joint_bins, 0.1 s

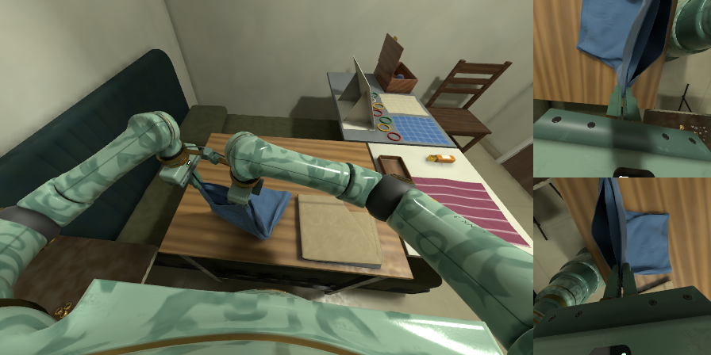R joints 62 1 -77 97 91 -114 44, 371 103 1030, 12 19 -98, 98 -16 9, 5. L joints 39 48 -39 117 107 -125 -7, 406 245 1031, 7 -11 -99, -98 17 -9, 5. Torso joints 447. Base. Camera 109 7 1477, 61 6 -79, 9 -100 0

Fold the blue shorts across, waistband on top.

127 128 131 119 125 132 117 10 130 121 128 117 124 127 122 11 128 128 128 128
